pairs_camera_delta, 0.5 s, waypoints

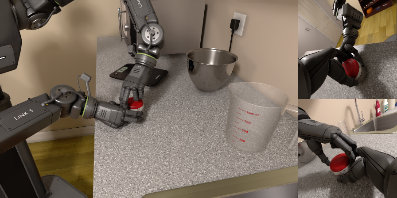R -52 38 642, 59 5 81, 74 36 -56, 55, tips 13 5 105, 20 73 106, 5 72 105, -9 36 47, -19 35 42. L -49 11 633, 0 86 51, 53 -43 73, 63, tips 13 0 104, 20 -76 106, 4 -76 106, -8 -35 48, -18 -35 43. Camera 1299, 0 -86 -51

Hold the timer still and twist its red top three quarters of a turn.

R: position x=+0 y=+0 z=+0 rotation rx=+0.1 ry=+0.0 rz=+0.0 grip=-14 thumb thumb_x=+2 thumb_y=+38 thumb_z=-9 index index_x=-2 index_y=-19 index_z=-2 middle middle_x=+0 middle_y=-19 middle_z=-5 ring ring_x=+0 ring_y=+0 ring_z=+0 little little_x=+0 little_y=+0 little_z=+0 | L: position x=+0 y=+0 z=+0 grip=+6 thumb thumb_x=+0 thumb_y=+2 thumb_z=+0 index index_x=+0 index_y=-4 index_z=+0 middle middle_x=+1 middle_y=-4 middle_z=+0 ring ring_x=+0 ring_y=+1 ring_z=+7 little little_x=+0 little_y=+1 little_z=+5
